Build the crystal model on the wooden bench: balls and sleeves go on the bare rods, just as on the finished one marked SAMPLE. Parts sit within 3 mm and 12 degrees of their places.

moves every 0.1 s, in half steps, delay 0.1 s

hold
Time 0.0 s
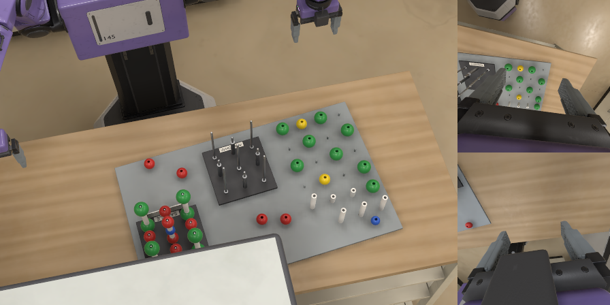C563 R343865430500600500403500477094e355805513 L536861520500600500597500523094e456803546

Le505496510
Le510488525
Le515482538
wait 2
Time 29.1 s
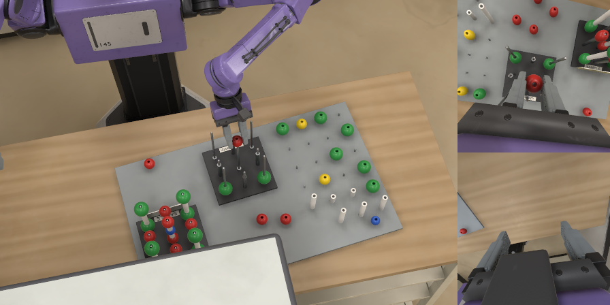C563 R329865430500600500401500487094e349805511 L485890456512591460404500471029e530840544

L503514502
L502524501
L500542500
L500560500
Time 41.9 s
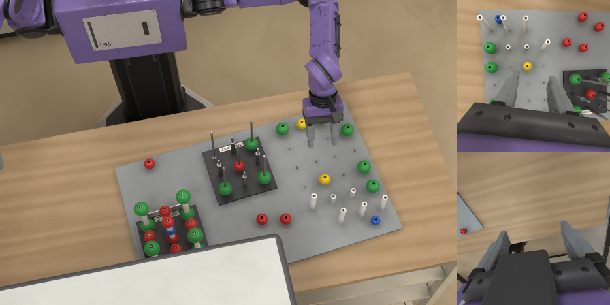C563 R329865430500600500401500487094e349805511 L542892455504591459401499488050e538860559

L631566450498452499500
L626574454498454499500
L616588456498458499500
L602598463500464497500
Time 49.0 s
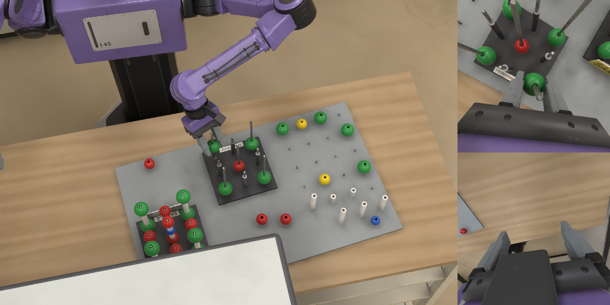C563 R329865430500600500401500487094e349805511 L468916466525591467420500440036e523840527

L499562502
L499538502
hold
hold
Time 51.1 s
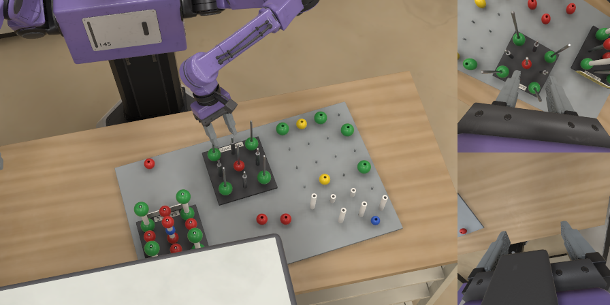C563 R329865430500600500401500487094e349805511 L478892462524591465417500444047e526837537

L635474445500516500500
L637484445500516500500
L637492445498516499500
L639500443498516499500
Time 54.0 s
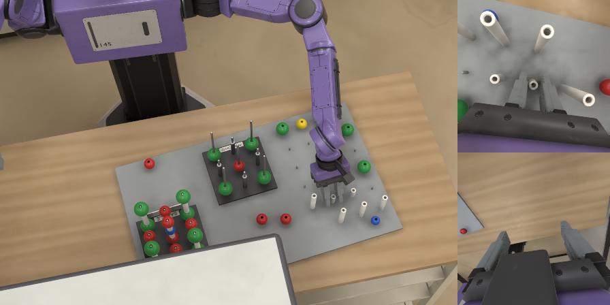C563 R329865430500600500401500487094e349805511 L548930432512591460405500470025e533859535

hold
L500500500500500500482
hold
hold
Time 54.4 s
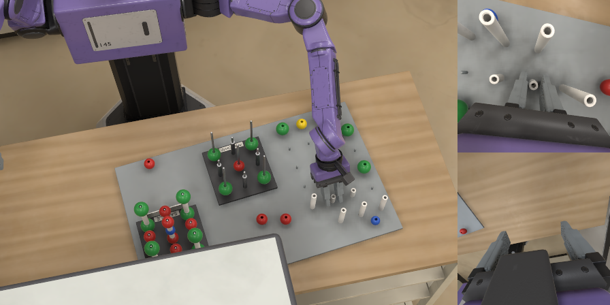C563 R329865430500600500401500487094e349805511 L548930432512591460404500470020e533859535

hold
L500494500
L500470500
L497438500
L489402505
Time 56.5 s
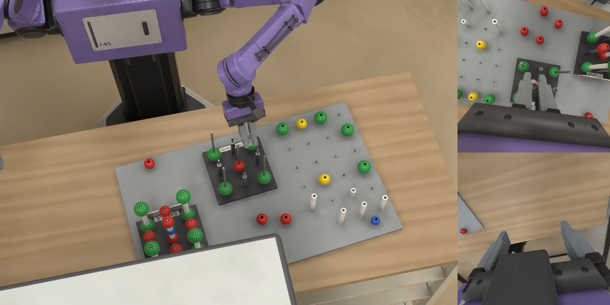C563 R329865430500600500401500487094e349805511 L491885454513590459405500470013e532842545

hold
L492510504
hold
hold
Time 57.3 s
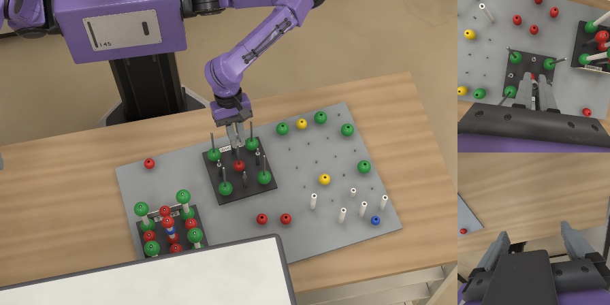C563 R329865430500600500401500487094e349805511 L485890456512591460404500470013e531842544

L499524502
L500538500
L500552500
L499576502
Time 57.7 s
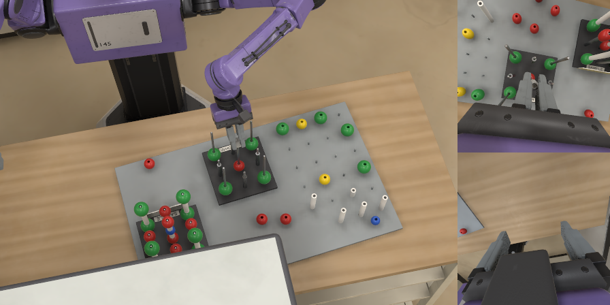C563 R329865430500600500401500487094e349805511 L485893456513591459405500470013e532843543

L499592502
L499600502
L499600502
L499584502
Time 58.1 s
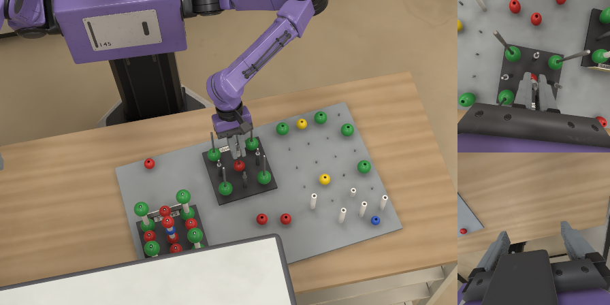C563 R329865430500600500401500487094e349805511 L485907456513591460405500470013e532847542

L499566502
L499540502
hold
hold
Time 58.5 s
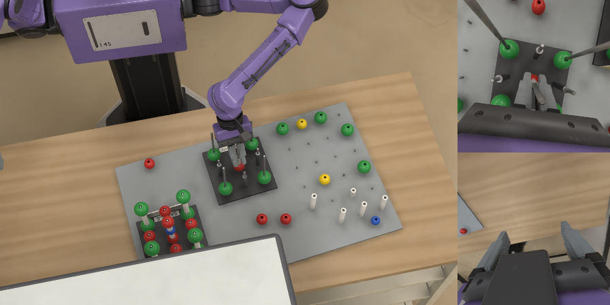C563 R329865430500600500401500487094e349805511 L485917456512591460405500470013e533850540

L499502502
hold
hold
L499500502500500500510
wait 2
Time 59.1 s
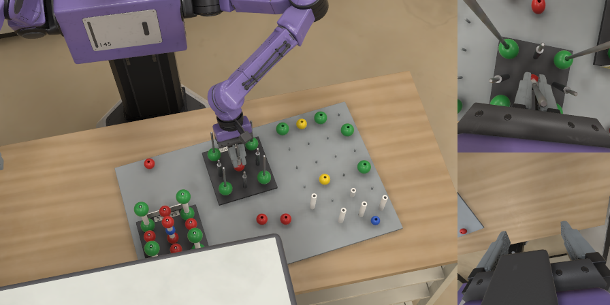C563 R329865430500600500401500487094e349805511 L485918456512591460405500470013e533850540

hold
L500488500
L500468500
L500442500
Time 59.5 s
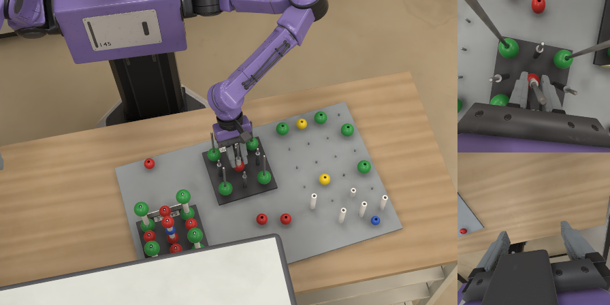C563 R329865430500600500401500487094e349805511 L485917457512591460405500470023e533850540

L500414500
L500396500
L501382498
L500380500
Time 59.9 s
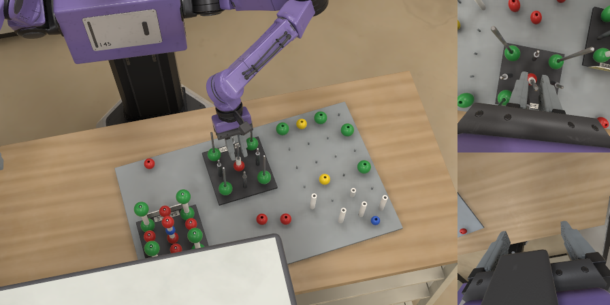C563 R329865430500600500401500487094e349805511 L485905457512591459405500470023e533847542

L500382500
L500394500
L500412500
L500438500
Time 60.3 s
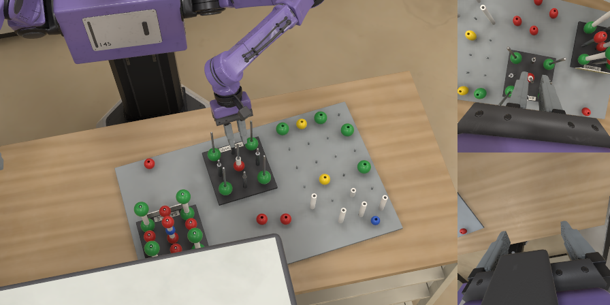C563 R329865430500600500401500487094e349805511 L485887456512591459404500470023e531842544

L498464499
hold
hold
hold
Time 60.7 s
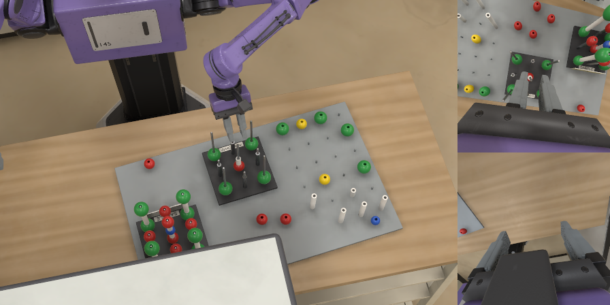C563 R329865430500600500401500487094e349805511 L485881456512591460404500470023e530839544

hold
B495500500
B483500500
B469500501
L497494510 B461500505
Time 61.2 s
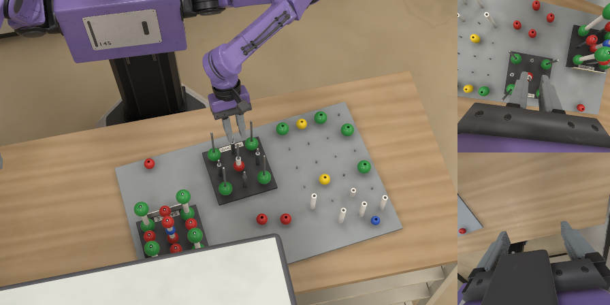C563 R328866432500600501401500488094e348805514 L484881457512591460404500471023e529839545

B465499508
B480499507
B501499506
B521499501
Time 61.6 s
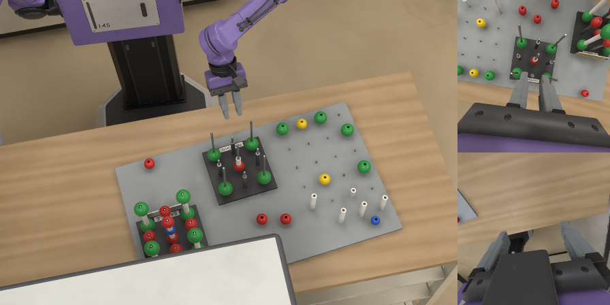C563 R327864447500600499401500487094e347805527 L483879474512590459404500471023e528839559

B536499496
B540499493
B532499494
B516499496
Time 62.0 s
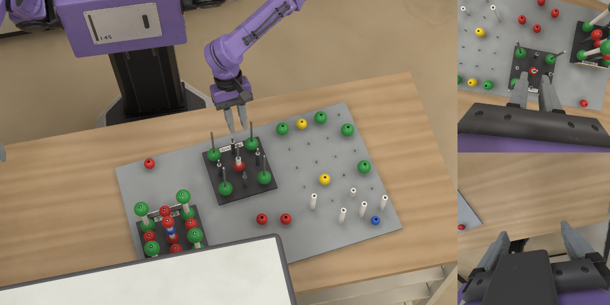C563 R330865433500600500401500486094e349805515 L485881460512591460405500470023e530839549

hold
hold
hold
hold
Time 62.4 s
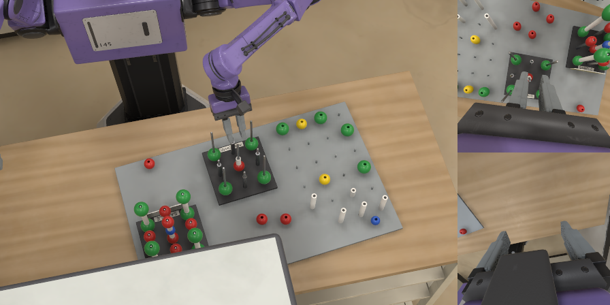C563 R329865431500600500401500487094e349805511 L484880456512591459404500471023e530839543

hold
hold
hold
hold
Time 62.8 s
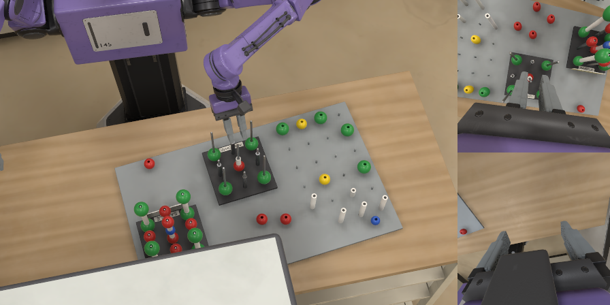C563 R329865430500600500401500487094e349805511 L485881456512591460404500471023e530839544

hold
hold
hold
hold
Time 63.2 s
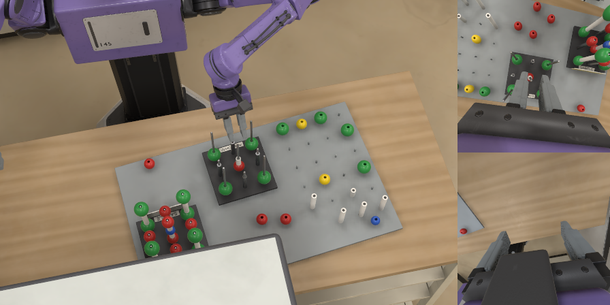C563 R329865430500600500401500487094e349805511 L485881456512591460404500470023e530839544

hold
L527502490500498500503 B500500500
L557504477500494500500
L593508461500492500500
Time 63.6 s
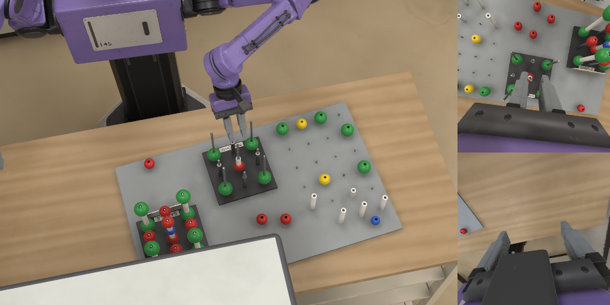C563 R329865430500600500401500487094e349805511 L485881456512591460404500470024e530839544

L618510450500490500500
L633514444500488500500
L639516443500488500500
L640516441498486499500
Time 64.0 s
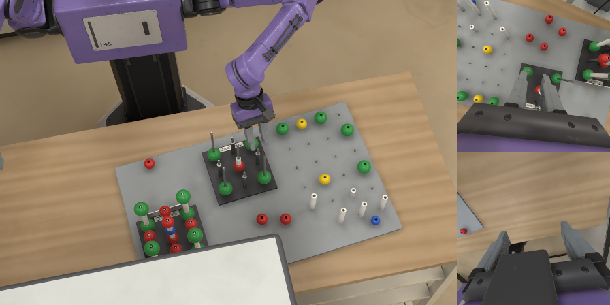C563 R329865430500600500401500487094e349805511 L501882449514591461406499466026e532842545

L641518442500488497500
L641518442500486497500
L641522442500488497500
L640524441498486499500
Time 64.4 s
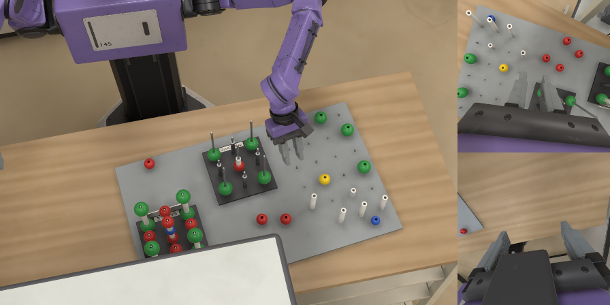C563 R329865430500600500401500487094e349805511 L523885440517591462409500460026e532844543

L640526441498488499500
L639530443498486499500
L636536443498488499500
L633546444498488499500
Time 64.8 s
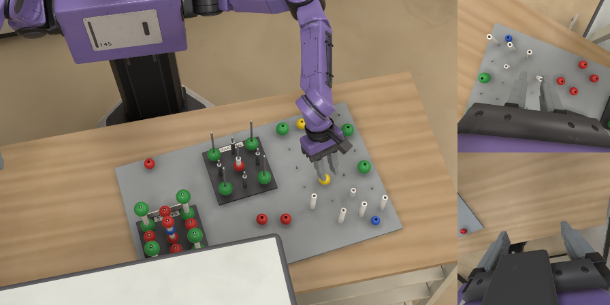C563 R329865430500600500401500487094e349805511 L544889431519591463412500453026e529845535

L623556447498488499500
L595564458
L563564472497494498500
L533548485
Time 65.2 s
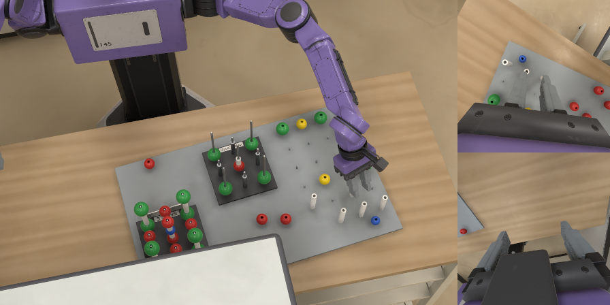C563 R329865430500600500401500487094e349805511 L564897423521591465415500448026e523850521

hold
hold
hold
hold
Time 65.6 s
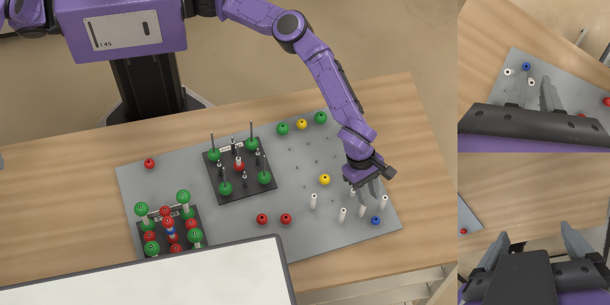C563 R330865430500600500401500487094e349805511 L568903421522591464415500447026e522854518

L498526499
L500552500
L500578500
L501588498
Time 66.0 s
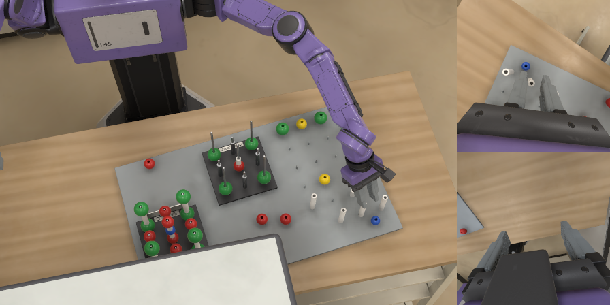C563 R329865430500600500401500487094e349805511 L568907421522591464415500447026e522855518

L498582499
L498564499
L500540500
hold
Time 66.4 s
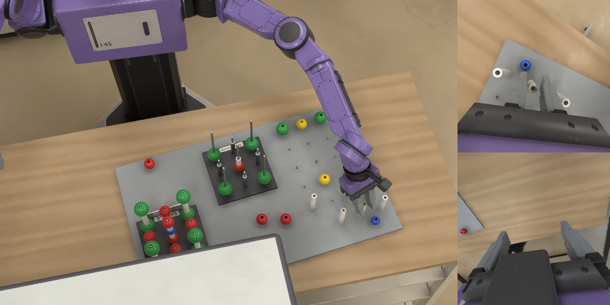C563 R329865430500600500401500487094e349805511 L568919421522591464415500447026e523860517

hold
hold
hold
L499500502500500500481
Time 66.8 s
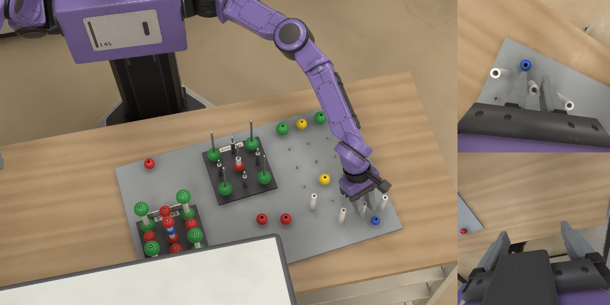C563 R329865430500600500401500487094e349805511 L568921421522591464415500447026e523861517

hold
hold
hold
L500484500
L498456499
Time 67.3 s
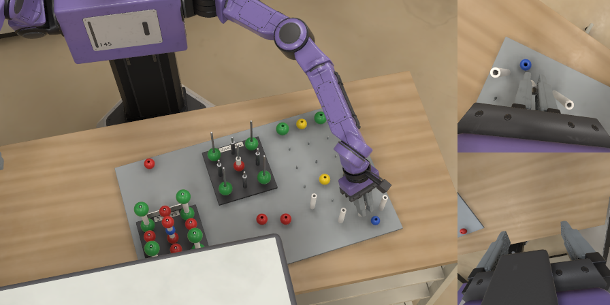C563 R329865430500600500401500487094e349805511 L568921421522591464415500447013e523861517

L490422503
L477394508500502500500
L455378517500504500500
L434378526500508500500
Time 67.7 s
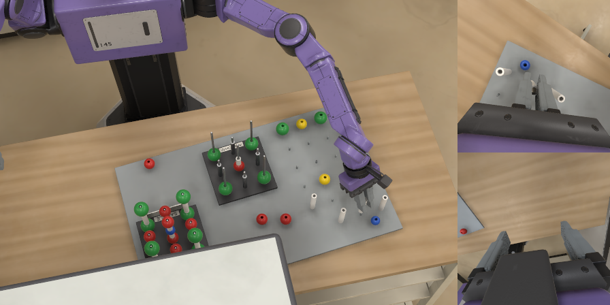C563 R330865430500600500401500487094e349805511 L567912421522590464415500447013e524857519

L414388533502510501500
L399400540502512501500
L388412545502514501500
L379420547502514501500
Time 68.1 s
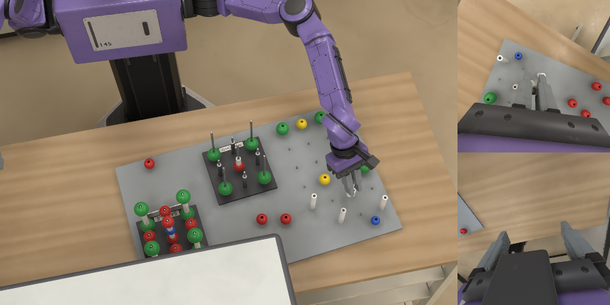C563 R329865430500600500401500487094e349805511 L556894425521590462413500451013e527847528

L375430549502514501500
L369438550502514501500
L369446550502516501500
L363452551502516501500
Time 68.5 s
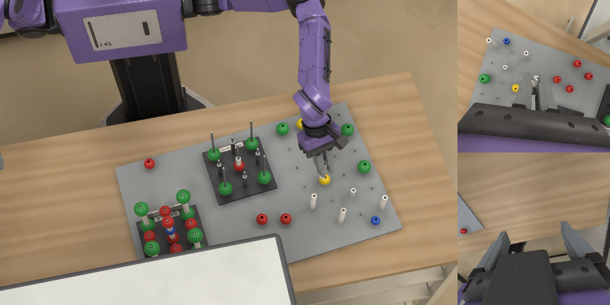C563 R329865430500600500401500487094e349805511 L537882433518590461410500457013e530842538

L363460551502516501500
L362468553502516501500
L376482548503514500500
L397500539502512501500
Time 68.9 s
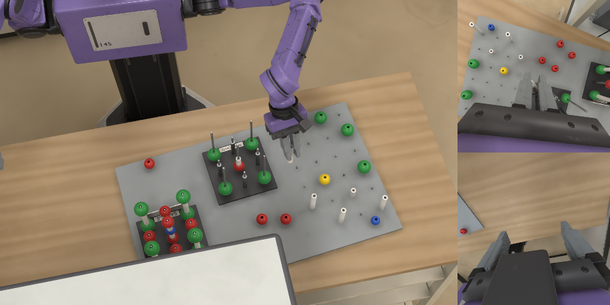C563 R329865430500600500401500487094e349805511 L516875441515590460406500465013e530840543

L428510527502508501500
hold
L482508507
L495504504500502500500
